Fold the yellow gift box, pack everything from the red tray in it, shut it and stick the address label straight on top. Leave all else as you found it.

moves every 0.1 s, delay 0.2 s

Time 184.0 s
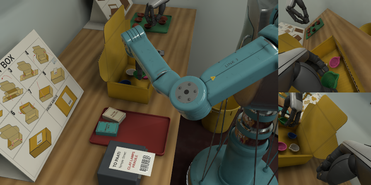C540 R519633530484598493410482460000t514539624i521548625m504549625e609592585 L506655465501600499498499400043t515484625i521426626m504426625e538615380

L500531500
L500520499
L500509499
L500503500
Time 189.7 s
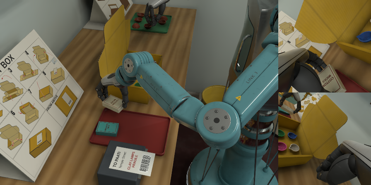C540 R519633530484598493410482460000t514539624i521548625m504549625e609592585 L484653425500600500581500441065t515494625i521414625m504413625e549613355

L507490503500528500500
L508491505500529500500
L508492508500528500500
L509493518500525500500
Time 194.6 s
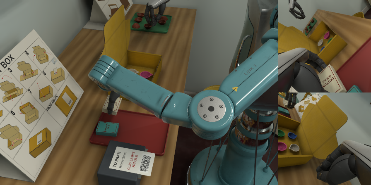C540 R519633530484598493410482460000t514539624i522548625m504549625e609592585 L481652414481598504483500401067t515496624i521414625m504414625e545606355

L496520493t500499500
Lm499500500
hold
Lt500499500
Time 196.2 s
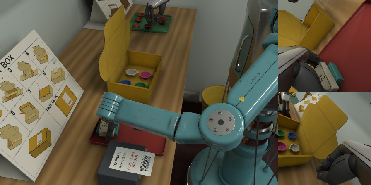C540 R519633530484598493410482460000t514539624i522548625m504549625e609592585 L480671406476597501495500400058t515491624i522418625m504417625e550613353

hold
hold
hold
L500490500
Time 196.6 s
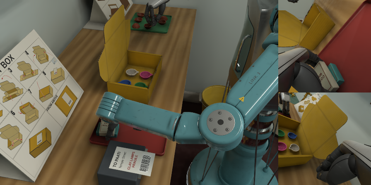C540 R519633530484598493410482460000t514539624i522548625m504549625e609592585 L480671407476597501495500400057t515491624i521419625m504419625e550613354

L500473500e498487491
L501462503e497483489
L505462509500501500500
L509468520500503500500
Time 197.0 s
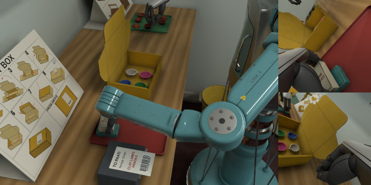C540 R519633530484598493410482460000t514539624i522548625m504549625e609592585 L480661407476597501495500400056t515491624i521419625m504420625e550609351

L513474531500505500500
L517480540500506500500
L518484545500506500500t500486499
L518488548500506500500
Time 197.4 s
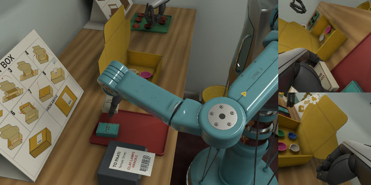C540 R519633530484598493410482460000t514539624i522548625m504549625e609592585 L485650419476597503489500401056t515491624i521419625m504420625e547607352

L516492550500505500500
L514495550500504499500
L513497551501504499500
L512501551501504500500
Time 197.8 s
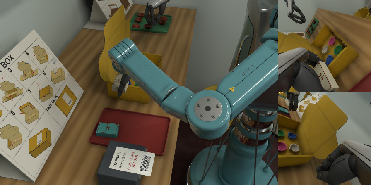C540 R519633530484598493410482460000t514539624i522548625m504549625e609592585 L492646439476597504482499402056t514491624i521419625m504420625e542609362

L512506550
L512513546500502500500e493506531
L511521539
L508529527
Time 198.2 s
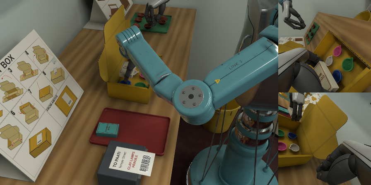C540 R519633530484598493410482460000t514539624i522548625m504549625e609592585 L497649460477597505478500402056t514491624i521419625m504420625e537612376

L505536513
L501533504
L500524500
L500514500
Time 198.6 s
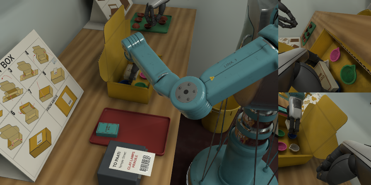C540 R519633530484598493410482460000t514539624i522548625m504549625e609592585 L499662468477597505478500403056t514491624i521419625m504420625e539617382

hold
L500501500t502487500
hold
hold
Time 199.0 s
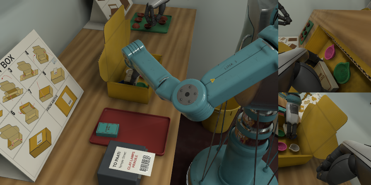C540 R519633530484598493410482460000t514539624i522548625m504549625e609592585 L499666468477597505478500403056t514491624i521419625m504420625e540618383

L501503498498500500500
L501507497496500499500
L501509498496500499500
L501509498496500499500
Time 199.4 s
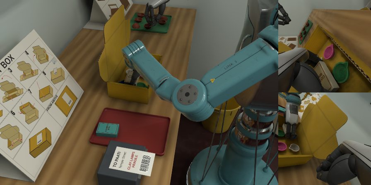C540 R519633530484598493410482460000t514539624i522548625m504549625e609592585 L499667467477597503478497403056t515491625i521419625m504420625e540618383

L501508499
L500507499
L500504500499500500500
hold
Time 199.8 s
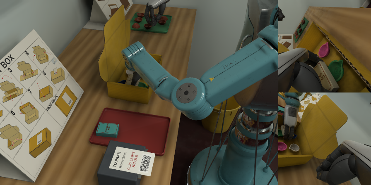C540 R519633530484598493410482460000t514539624i522548625m504549625e609592585 L499670466478598499478494403056t515491625i521419625m504420625e540619384

L500500500
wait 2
L500500501t501493500i500505500m500501500
L501499501t500499500i500501500m500501500
L501499502t500501500i500499500m500499500
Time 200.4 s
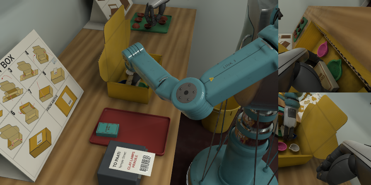C540 R519633530484598493410482460000t514539624i522548625m504549625e609592585 L499671466478598498478493403056t515491625i521419625m504420625e540619385

Lt500501500i500498500m500498500
Lt500501500i500498500m500497500
L500499501t500502500i500498500m500497500
Lt500509500i500489500m500489500
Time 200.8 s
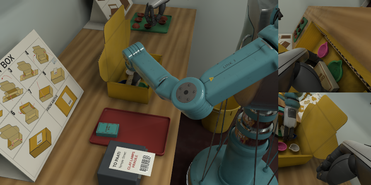C540 R519633530484598493410482460000t514539624i522548625m504549625e609592585 L500671467478598498478493403061t515493625i521417625m504418625e540619385

L500499501t500513500i500486500m500486500
Lt500509500i500489500
Ri500502500 L501497501t500502500m500494500
L501485501
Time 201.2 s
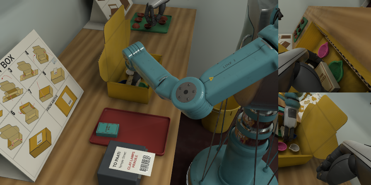C540 R519633530484598493410482460000t514539624i522548625m504549625e609592585 L500670467478598498478493403083t515504625i521405625m504406625e540619385

L500472500
L499460498
L498456494
L495462485
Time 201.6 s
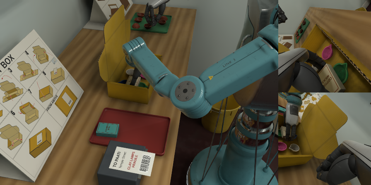C540 R519633530484598493410482460000t514539624i521548625m504549625e609592585 L500663467478598499478493403086t515503625i521402625m504403625e538615384

L493473474501499500500
L489486462
L487495453501499500500
L486499449
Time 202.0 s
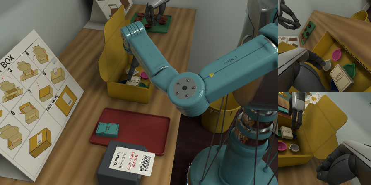C540 R519633530484598493410482460000t514539624i521548625m504549625e609592585 L498648459477597499478494403086t515503625i521402625m504403625e537610375

L486500449501498500500
L485501450501498500500
L484503450501498500500
Rt500503499 L482505451501497500500e510492476
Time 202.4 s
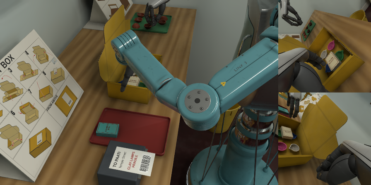C540 R519633530484598493410482460000t514539624i521548625m504549625e609592585 L492648438477597500480496402086t515503625i521402625m504403625e542608361

L480509453501497500500e509493481
L478512454502497501500
L479514457502497501500
L485522468501497501500
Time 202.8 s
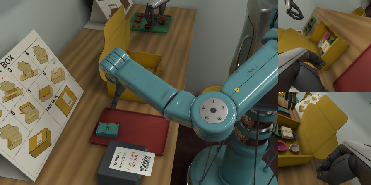C540 R519633530484598493410482460000t514539624i521548625m504549625e609592585 L484650418477597502484498401086t515503625i521402625m504403625e546606353

L491527481501498500500
L496519492
L499507498
hold
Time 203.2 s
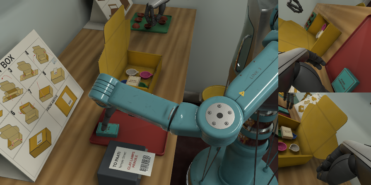C540 R519633530484598493410482460000t514539624i521548625m504549625e609592585 L478659406477597503487500401086t515503625i521402625m504403625e547608353

hold
L500504501t500497499i500507500m500505500
L500507501500499500500t500491499i500512500m500511500
L501509501t500490499i500513500m500512500
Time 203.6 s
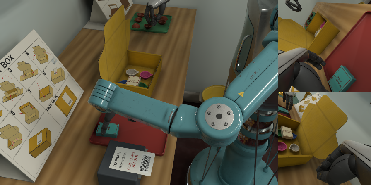C540 R519633530484598493410482460000t514539624i521548625m504549625e609592585 L478660406476597503487500401085t515503625i521403625m504403625e547608353

L501508500t500489500i500513500m500512500
L501508500t500488500i500512500m500512500
L501508501t500488500i500505500m500505500
L501509501500499500500t500496500i500504500m500505500
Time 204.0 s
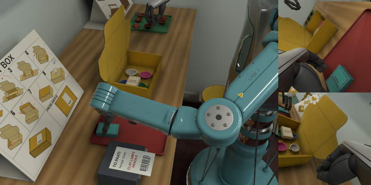C540 R519633530484598493410482460000t514539624i521548625m504549625e609592585 L479663407476597503488500401059t515492624i521419625m504417625e548610353

L500509501t500497500m500503500
L500509501t500501500i500501500m500501500
L501508501t500495500i500504500m500502500
L501509500t500501500i500500501m500501500
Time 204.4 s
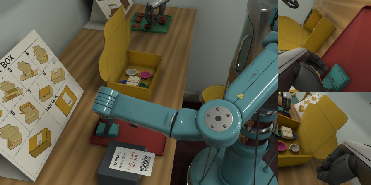C540 R519633530484598493410482460000t514539624i521548625m504549625e609592585 L479667407476597503489500401045t515484624i521424625m504424625e548611354

L500509500t500496500i500503500m500502500
Lt501495499i500504499m500502499
L500504500t501491499i500506499m500503499
Lt501490499m500504499
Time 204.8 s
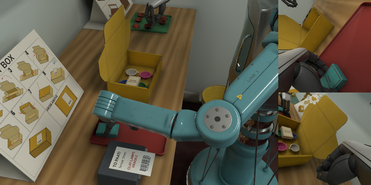C540 R520633530484598493410482460000t514539624i521548625m504549625e609592585 L479670407476597503489501401045t515484624i521425626m504424626e548612355

Li500506499
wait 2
Li500505499
Lt502491499
Lt502492499
L500499499
L500484499
L501467501t501491499
L503459507
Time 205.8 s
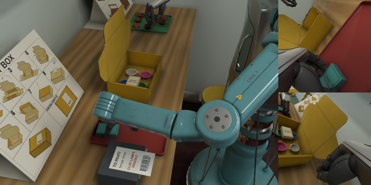C540 R519633530484598493410482460000t514539624i521548625m504549625e609592585 L479670407477597503489500401044t515484624i521425625m504425625e549612354

L507463514500501500500
L512470525500503500500e495490498
L516477535500504500500
L519483542500504500500
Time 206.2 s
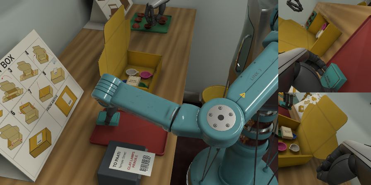C540 R519633530484598493410482460000t514539624i521548625m504549625e609592585 L481654411476597503488500401043t516484624i521425625m504425625e547607352

Rt501504499 L519487546500504500500
L517491548
L515494550501502499500
L514496551501502499500
